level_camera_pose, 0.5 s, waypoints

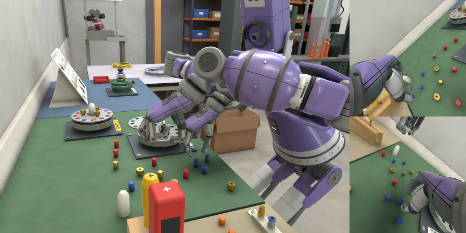R 78 378 735, 0 100 1, -95 0 -31, 32, tips 15 24 124, 23 71 125, 6 70 125, -10 40 66. L -23 283 575, 0 100 0, 99 0 10, 20, tips 17 -22 107, 17 -71 108, 6 -44 74, -10 -40 66. Base. Camera 436, 1 34 94, 100 -2 0
R519594434500600501405500469032t500500500i500500500m500500500r500500500 L494571394500600500599500510020t500500500i500500500m500500500r500500500 B500500500

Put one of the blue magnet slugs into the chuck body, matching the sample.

R520596433500600501405500469031t500501500m500499500 Li501499500m500500499
